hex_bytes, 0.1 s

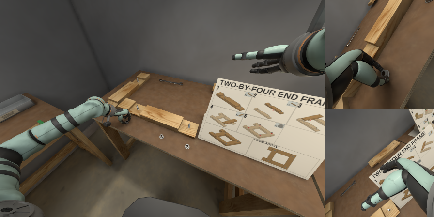R 220 122 289, -46 41 79, 86 42 29, 81, tips 13 -10 103, 18 89 104, 3 90 105. L -223 492 396, 0 100 0, -70 1 -71, 7, tips 13 -26 105, 13 -54 106, 5 -37 62. Base. Camera 506, -2 71 71, 100 3 0

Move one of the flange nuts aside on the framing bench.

800800800800800800000800800800800800800800800800800800800800800800FFF80080080080680D7F5800800800800800800
